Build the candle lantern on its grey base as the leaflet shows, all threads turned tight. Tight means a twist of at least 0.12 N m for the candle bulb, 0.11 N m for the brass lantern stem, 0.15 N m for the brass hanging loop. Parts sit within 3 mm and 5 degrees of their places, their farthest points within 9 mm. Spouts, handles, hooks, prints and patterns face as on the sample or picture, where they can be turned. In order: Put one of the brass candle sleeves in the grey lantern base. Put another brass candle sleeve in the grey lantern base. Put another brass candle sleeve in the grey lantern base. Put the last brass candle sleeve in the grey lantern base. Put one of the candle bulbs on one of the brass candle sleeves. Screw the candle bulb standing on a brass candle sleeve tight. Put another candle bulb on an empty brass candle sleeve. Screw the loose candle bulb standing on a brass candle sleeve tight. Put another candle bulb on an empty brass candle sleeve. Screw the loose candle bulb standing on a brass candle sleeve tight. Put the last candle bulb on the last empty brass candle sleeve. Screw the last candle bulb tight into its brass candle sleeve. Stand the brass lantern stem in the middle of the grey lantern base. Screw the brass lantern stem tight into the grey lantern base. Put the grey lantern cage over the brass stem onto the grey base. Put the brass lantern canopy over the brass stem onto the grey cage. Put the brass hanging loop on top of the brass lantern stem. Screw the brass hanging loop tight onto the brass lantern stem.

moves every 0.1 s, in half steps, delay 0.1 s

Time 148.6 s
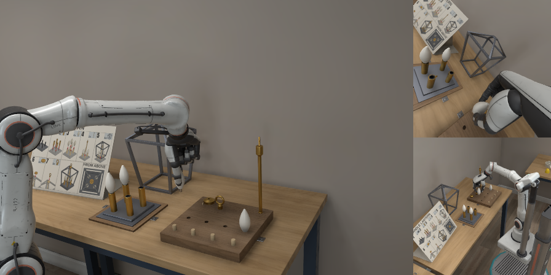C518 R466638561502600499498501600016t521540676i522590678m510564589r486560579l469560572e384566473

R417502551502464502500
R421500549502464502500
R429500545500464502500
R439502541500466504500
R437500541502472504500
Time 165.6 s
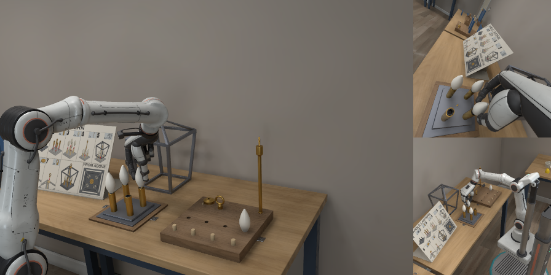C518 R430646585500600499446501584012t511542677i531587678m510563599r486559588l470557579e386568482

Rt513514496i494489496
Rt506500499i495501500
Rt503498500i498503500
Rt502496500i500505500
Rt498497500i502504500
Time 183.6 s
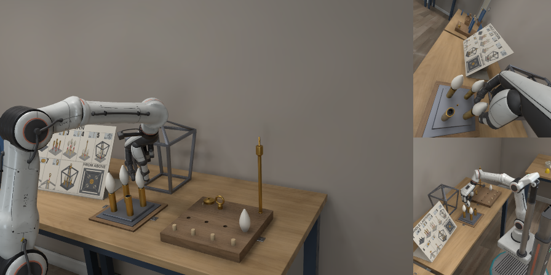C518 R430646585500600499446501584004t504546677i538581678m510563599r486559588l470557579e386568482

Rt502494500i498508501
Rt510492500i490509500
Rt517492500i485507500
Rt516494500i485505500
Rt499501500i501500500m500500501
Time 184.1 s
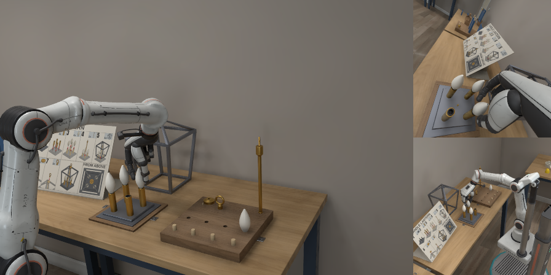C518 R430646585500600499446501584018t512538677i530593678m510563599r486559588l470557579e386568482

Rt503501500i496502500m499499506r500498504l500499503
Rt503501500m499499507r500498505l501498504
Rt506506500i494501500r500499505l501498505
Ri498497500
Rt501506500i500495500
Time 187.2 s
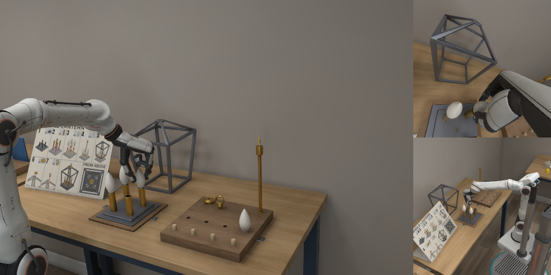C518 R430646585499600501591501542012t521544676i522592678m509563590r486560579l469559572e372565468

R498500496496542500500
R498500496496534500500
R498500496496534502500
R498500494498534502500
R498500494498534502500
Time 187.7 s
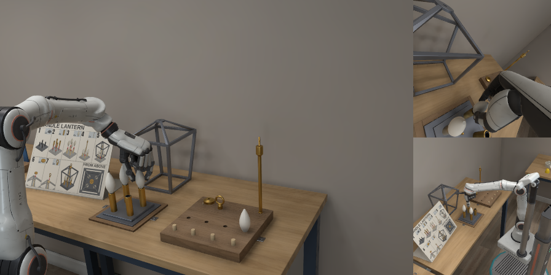C518 R430646585499600501600501501012t521544676i523591678m509563590r486560579l469559572e374566479

R498500494498534502500
R496500494498534502500
R496500494498536502500
R496500494496534502500t506526492m500501499r499501500
R496500494498526502500
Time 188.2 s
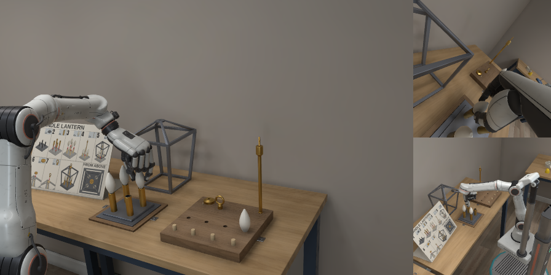C518 R430646585500600502595501470012t520544676i523591678m509563590r486560579l469559572e376568489

R496500494498518502500
R496500494498514502500
R500498498500500500500
Rt509526492
Ri503472490
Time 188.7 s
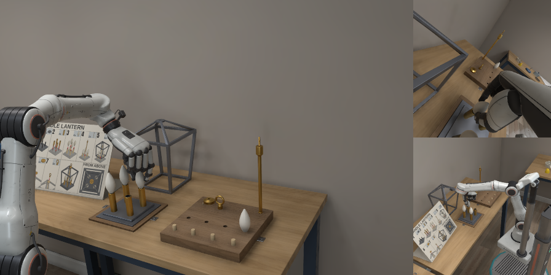C518 R430646585501600501591500458012t518544676i523591678m509564589r485561580l469559572e377569493

hold
hold
R498494496i503474491
R498472496t505512497i501487497
R500446494t500499500i501500500
R510424486504498498500i500501500
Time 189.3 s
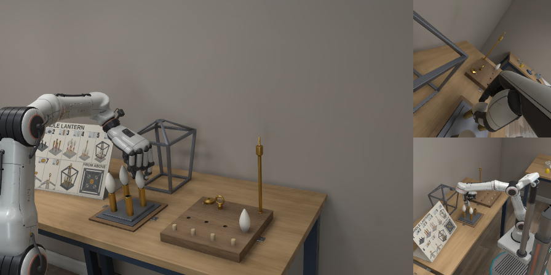C518 R430641585501600501591500459009t522546676i523588678m509564589r485561580l469559572e376569492

R524424478508492496500t496495500i500505500
R544450467512484492500t500491500i499508500m500499506r500498503l500499502
R555478455516476488500t501488500i499512500m500499508r500497509l501497507
R567494445518474482500t502490500i499509500m500499508r500499507l501498505
R571500441518476478500m500500508r500499504l501498508
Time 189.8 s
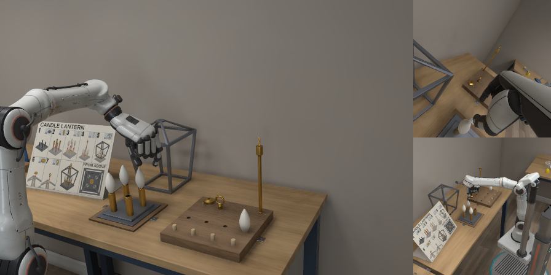C518 R441630578507599512596497472026t520535676i522600678m509563595r485558585l469557576e375566479

R563504449514474480500m500499508r500500503
R555506457508470482500m500499507l501499506
R559506455500468482500m499500503r500500503l501500503
R569506449496470482500m499500502r500500503l501500502
R575506447492470484500t501500500m500500501r500500503
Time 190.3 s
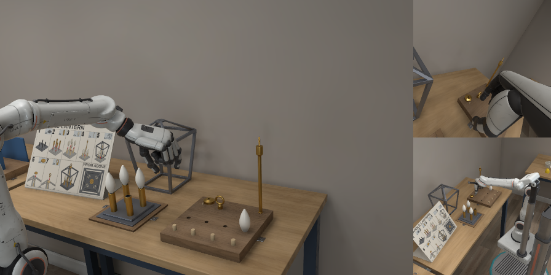C518 R462631565519596522598480502030t520531676i522603678m509562605r486558591l470555584e366565456

R579508445490468486500
R581508443488468488500r500499502
R579508445490470488500
R569506453492474488500
R559504459492478490500
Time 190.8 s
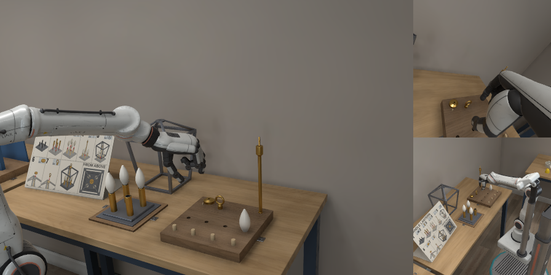C518 R481633552522596518591474531030t521531676i522603678m509562605r486557594l470555585e362565457

R553504463492480492500
R551504465492482496500
R549502465490482498500
R548502467490482500500
R548504469490480502500
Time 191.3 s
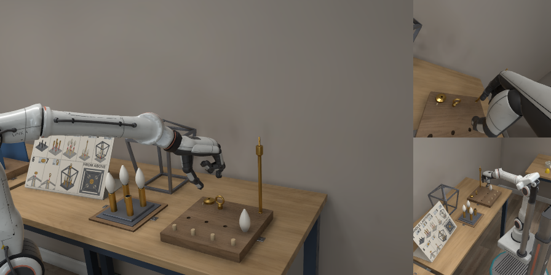C518 R496634542521597514582475552030t521531676i522603678m509562605r486557594l470555585e368565463

R552506469488476504500
R556512467486474508500
R561524463484476512500
R565536459486478516500
R561550463488480516500
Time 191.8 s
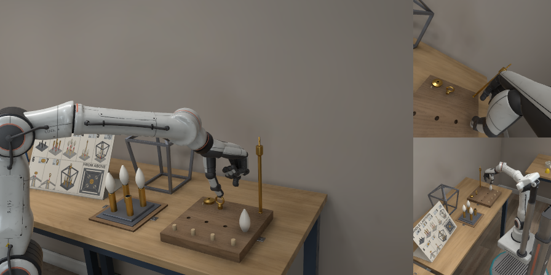C518 R512640532509600504569491572030t521531676i522603678m509562605r486557594l470555585e389567470

R550558469492482514500
R534556479496486510500
R520546486498492504500
R508536492498498502500
R500524498
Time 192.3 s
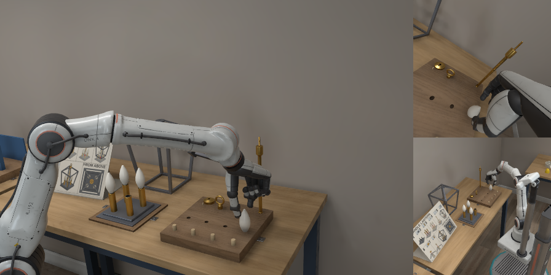C518 R520653527500600500561500579030t521531676i522603678m509562605r486557594l470555585e405572473

R498512500
hold
hold
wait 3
R496498500
hold
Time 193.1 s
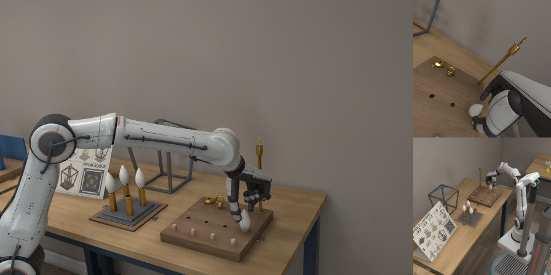C518 R520656527500600500562501579030t521531676i522603678m509562605r486557594l470555585e406572473

hold
hold
R500512500t500503500i499497500
R500526502t500504500i499496500
R500530502
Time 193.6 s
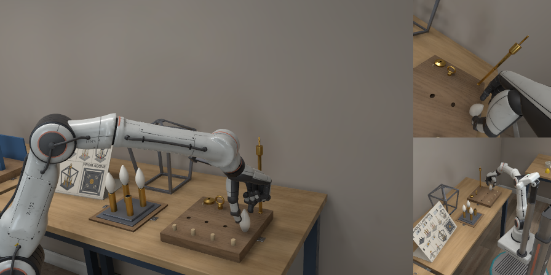C518 R520659527499600500561501579027t521533676i521601678m509562605r486557594l470555585e406573473

R500522500t500503500i500496500
R498516498i500496500
R498508498t500502500i500496500
R498502498t500503500i500496500
Ri500495500
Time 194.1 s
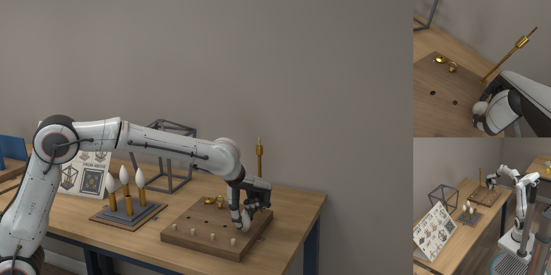C518 R520663527499600500561501579021t522537676i522596678m509562605r486557594l470555585e407573474

Rt500503500
Rt500503500i500495500
R498498500i500495500
Rt500499500i500499499
Rt500504499i500495498m500500498r500501498l500500499
Rt500509498i501491497m500499495r500500496l501500496
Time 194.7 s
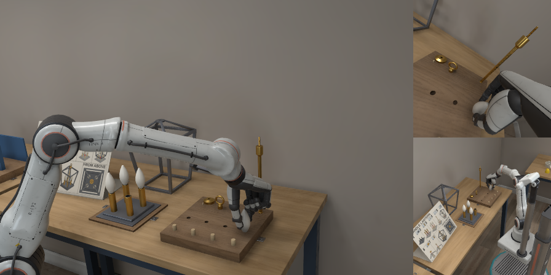C518 R520663527500600500562500579017t522539676i522591678m509562605r486557594l470555585e407573474

Rt501513497i502490497r500500496
Rm500500495r500500496l501501496
Ri501490498m500500495r500500496l501501496
Rr500501496
Rm500500496r500501496l501501497
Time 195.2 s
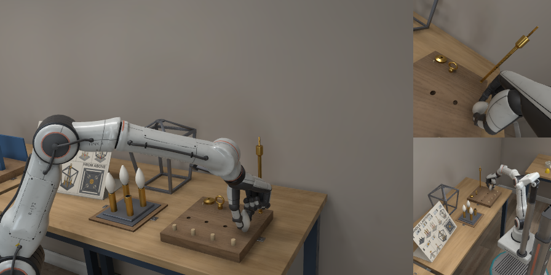C518 R520663527500600500561501579014t522540676i522590678m509562598r486557587l470556579e407573474

Rm500500496r500501496l500501497
hold
R498494500m500500496r500501496l500501497
R496472500
R488448502500498500500m500501497r500502498l500501498
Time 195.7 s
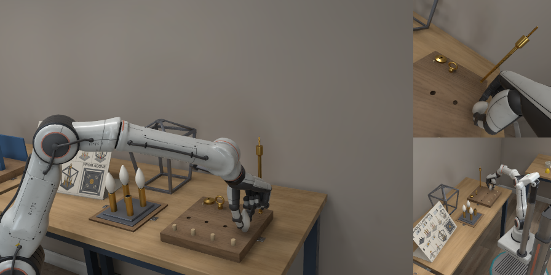C518 R520662527499600500561501579014t522540676i522590678m510562592r486558582l470558574e407573473

R468432510500490500500
R446428521500480500500m500502498r499502499l500501499
R430430529500476500500
R422436533500476500500
R420454533500474502500
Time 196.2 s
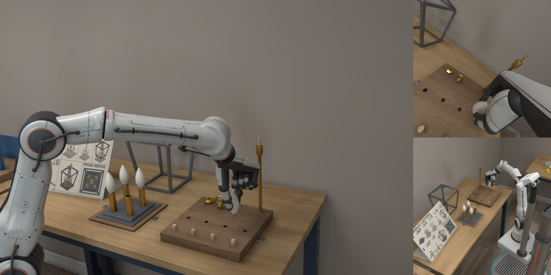C518 R510646531500600500552500586015t522540676i522590678m510564589r486560580l469559572e399569472

R420472531498472502500
R418486533498468502500
R413492535500464502500
R407496537500464504500
R401498540500464504500
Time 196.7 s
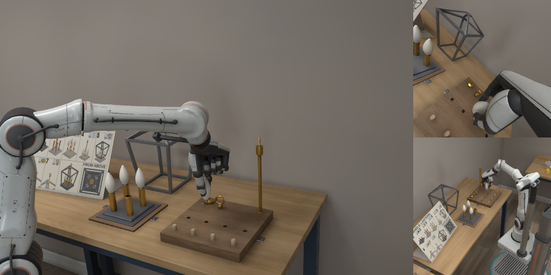C518 R488639540502600499526501597015t522540676i522590678m510564589r486560580l469559572e388566471

R399500542500464504500
R401500541500464504500
R401500540500464502500
R401500540500464502500
R401500540500464504500
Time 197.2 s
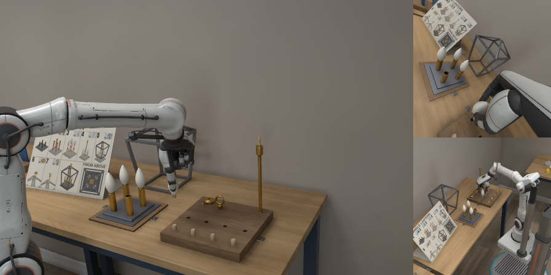C518 R461639551502600498492502600015t522540676i522590678m510564589r486560580l469559572e379565469

R403500539500464504500
R415500535502464504500
R422500531502464504500
R424502531500470504500
R426502531500480504500
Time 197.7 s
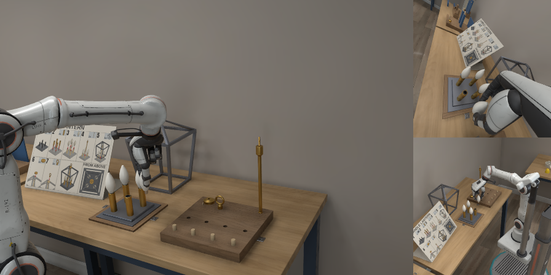C518 R437639561502600499459502591015t522540676i522590678m510564589r486560580l469559572e375565468

R434504525500482502500
R448504519500482502500
R468512510502488502500
R484520506
R492514500
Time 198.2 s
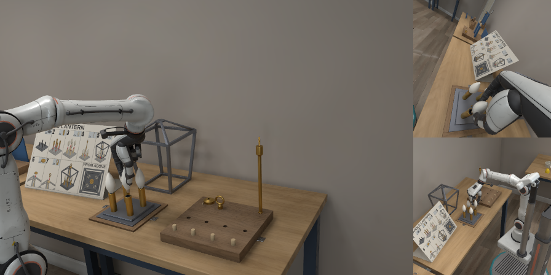C518 R421640568502600498445502583015t522540676i522590678m510564589r486560580l469559572e374565468

R498504500500500502500
hold
hold
R500498498
hold
hold
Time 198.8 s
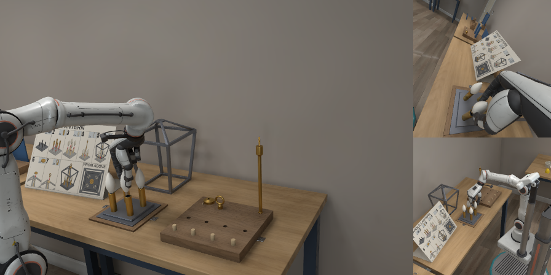C518 R420642568500600499444501583015t522540676i522590678m510564589r486560580l469559572e374565469

R502500498
hold
hold
R500498498
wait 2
R502500500
R502502500
R502506500
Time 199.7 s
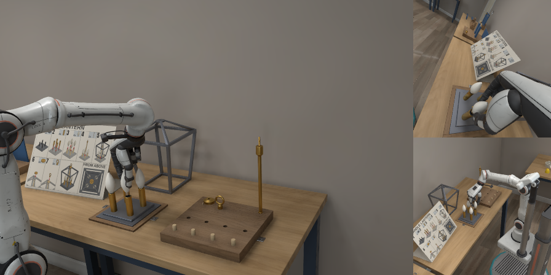C518 R421643568500600499444501583015t522540676i522590678m510564589r486560580l469559572e374565469

R500510498
R500510498
R500510498
R500508498
hold
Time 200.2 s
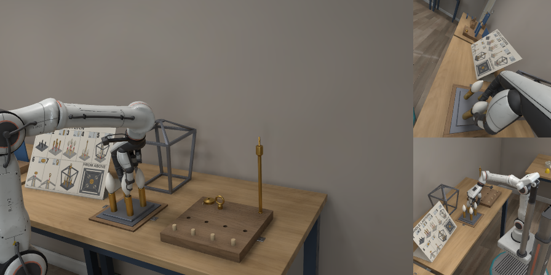C518 R421645568500600499444501583015t522540676i522590678m510564589r486560580l469559572e375565469

R500498498
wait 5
Rt501510498m500500501r500500501l500500501
Rt500498500i500502500m500500503r500499502l500499502
Rt499495500i501505500m500499504r500499503l501499503
Rt493496500i506504500m500499504r500499504l501499503
Rt485501500i514499500m500500503
Rt481507500i518493500m500500503r500500503l501500502
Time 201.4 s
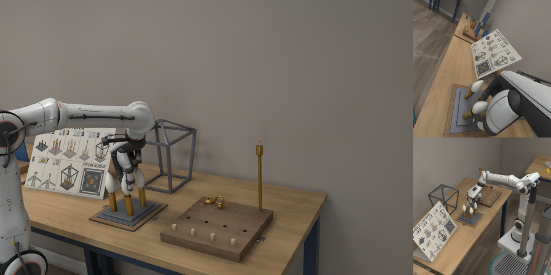C518 R421645568500600499444501583021t520536676i523594678m510563593r486559583l469558575e375565469

Rt484510500i516490500
Rt494511500i506490499m500500502r500500502l500500502
Rt504512499i497488498
Rt510514499i492487497m500500502
Rt512508499r500500501
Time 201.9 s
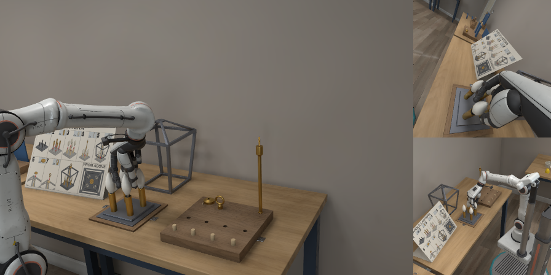C518 R421645568500600499444501583002t502549676i541581678m510563596r486559587l469558578e375565469

Ri494491497l501500501
Rt512507499i494492496
Rt513508498i493492496
Rt514508498i492492496r500499501
R500500498t515509497i491491496m500500501
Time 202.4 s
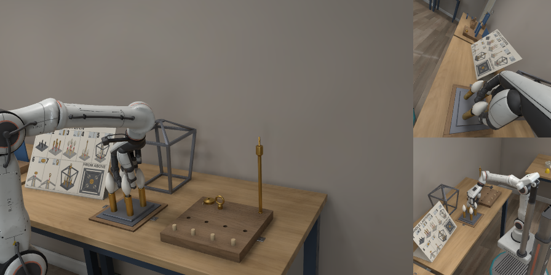C518 R421645568500600499444501583006t506546676i537584678m510563598r486559588l469558579e375565469

Rt515510497i491490496
Rt514512496i492489496
Rt512514496
Rt505500499i496501500
Rt502497499i498504500
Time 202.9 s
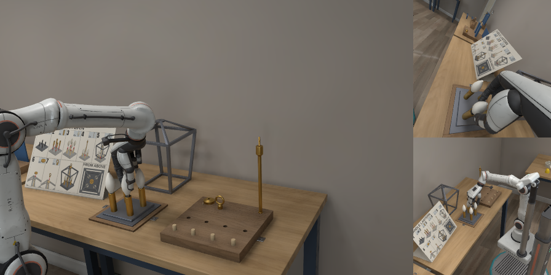C518 R421645569500600499444501583015t519540677i523589678m510563598r486558589l469558579e375565469

Rt501496500i499505500
Rt497497500i504503500
Rt489500500i511500500
Rt482506500i517495500
Rt481510500i517491500
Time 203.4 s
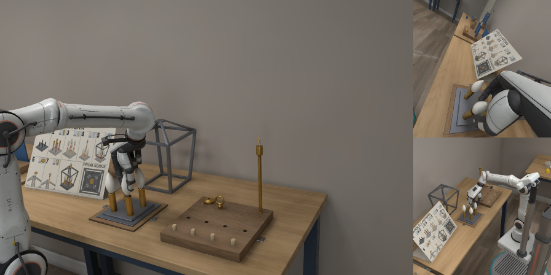C518 R421645568500600499444501583021t517536676i526594678m510563598r486558589l469558579e375565469

Rt489510500i510490500
Rt501511499i501489498
Rt509513499i494487497
Rt511513498i493487496
Rt511507500i494491497
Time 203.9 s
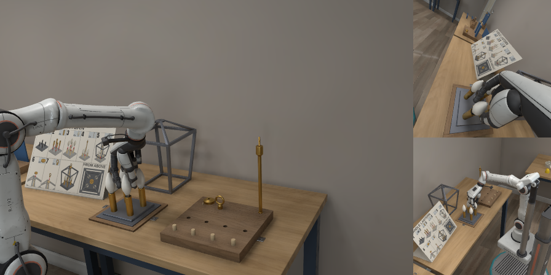C518 R421645568500600499444501583002t502549676i541581678m510563598r486558589l469558579e375565469

R500500498t512507499i494492496
Rt513506499i492492496
Rt514507498i491492496
Rt515508497i491491496
Rt515510497i491490496
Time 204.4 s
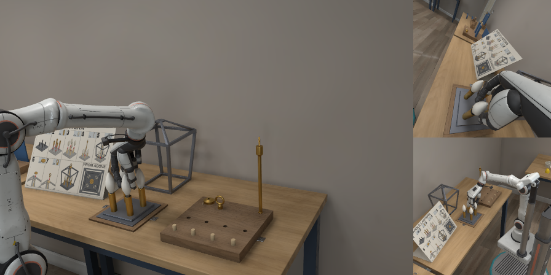C518 R421645568500600499444501583008t507545676i535585678m510563598r486558589l469558579e375565469

Rt515512496i493489496
Rt513513496i495488496
Ri497487496
Rt503498500i497502500
Rt501496500i499505500
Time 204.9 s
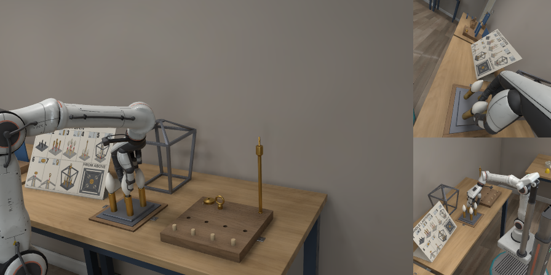C518 R421646569500600499444501583015t520540676i523589678m510563598r486558589l469558579e375565469

Rt499496500i502505500
Rt492499500i508502500
Rt484503500i515497500
Rt481509500i518492500
Rt486510500i513490500
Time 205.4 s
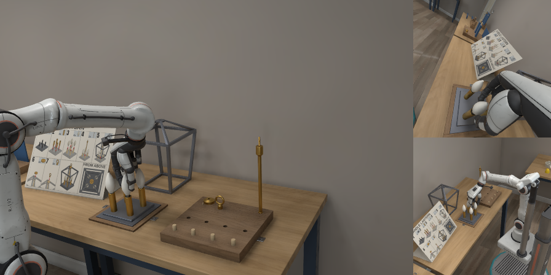C518 R421646568500600499444501583020t513537676i530593678m510563598r486558589l469558579e375565469

Rt496511499i504490499
Rt506512499i496488498
Rt510513498i492487496
Rt512508500i494491497
Ri494491497
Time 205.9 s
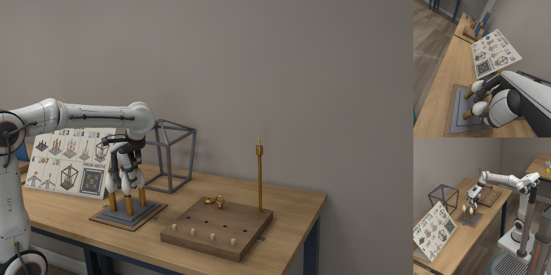C518 R421646568500600499444501583002t502549676i540581678m510563598r486558589l469558579e375565469

Rt513507499i494492497
Rt513507498i492492496
Rt515508497i492492495
Rt515509497i491491496
Rt515511496i492490496
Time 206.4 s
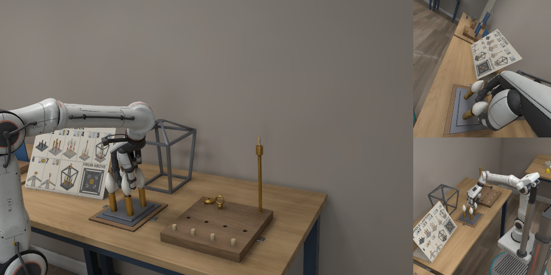C518 R421646568500600499444501583009t508544676i534586678m510563598r486558589l469558579e375565469

Rt514512496i493488496
Rt512514496i496487496
Rt504499500i496501500
Rt502497500i499504500
Rt500496500i500505500
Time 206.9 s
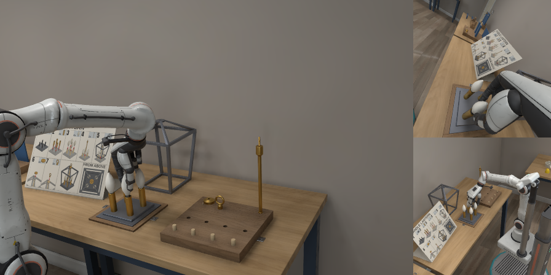C518 R421646568500600499444501583017t521539677i522591678m510563598r486558589l469558579e375565469

Rt495497500i505503500
Rt487501500i512499500
Rt481507500i517494500
Rt482510500i516491500
Rt492511499i508490499
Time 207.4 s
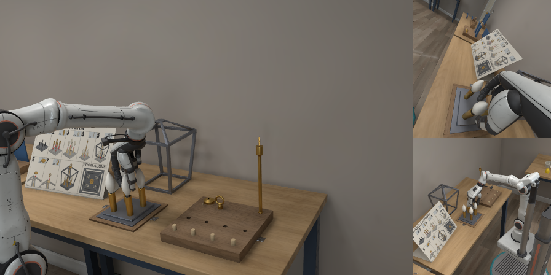C518 R421646568500600499444501583018t509538677i534592678m510563598r486558589l469558579e375565469

Rt503512499i499489498
R500500498t510513499i493487497
Rt512508500
Ri494491497
Rt512507499i494492497
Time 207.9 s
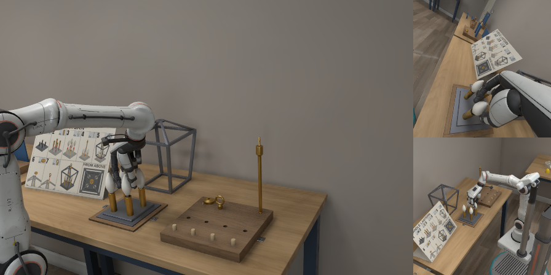C518 R421645568500600499444501583002t502549676i540582678m510563598r486558589l469558579e375565469

Rt513507498i493492496
Rt514508497i492492496
Rt515509497i492491496
Rt515510497i492490496
Rt514512496i492489496
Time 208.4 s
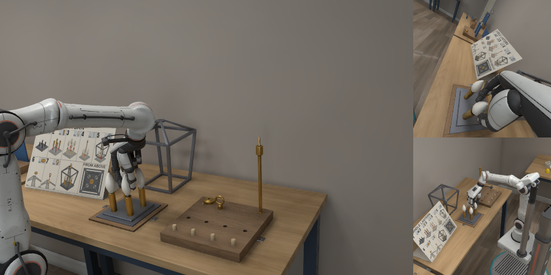C518 R421646568500600499444501583011t510543676i532587678m510563598r486558589l469558579e375565469

Rt513513496i494488496
Rt506500500i495501500
Rt503498500i498503500
Rt501496500i499505500
Rt499497499i503504499
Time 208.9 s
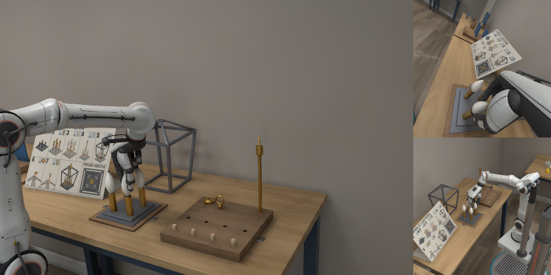C518 R421646568500600499444501583017t520539677i521591678m510563598r486558589l469558579e375565469

Rt491499500i510501500
Rt483505500i517496500
Rt481509500i518491500
Rt487510500i511490500
Rt498511499i502489499
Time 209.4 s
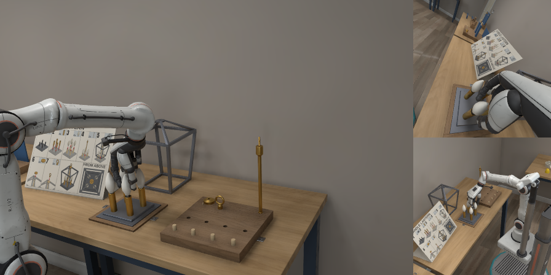C518 R421646568500600499444501583015t505540677i539590678m510563598r486558589l469558579e375565469

Rt507513499i494487497
Rt511513498i493487496
Rt512508499i494491497
Rt512507499i494492497
Rt513506499i493492497
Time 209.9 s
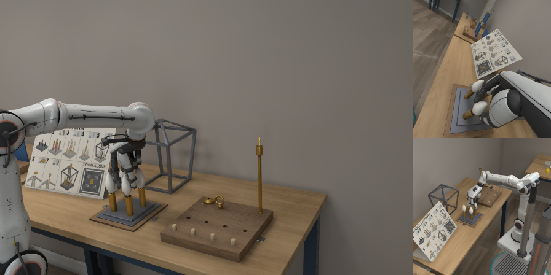C518 R421646568500600499444501583002t503549676i540582678m510563598r486558589l469558579e375565469

Rt513507498i492492496
Rt514508498i491492496
Rt515510497i491491496
Rt515511497i492490496
Rt513513496i494488496
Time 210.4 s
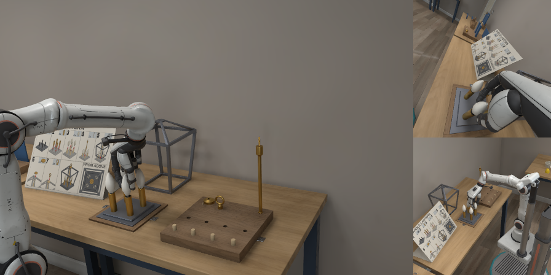C518 R421646568500600499444501583012t512542677i530588678m510563598r486558589l469558579e375565469

Rt511514496
Rt504499499i497502500
Rt502496499i499505500
Rt499496500i500505500
Rt493498500i506502500
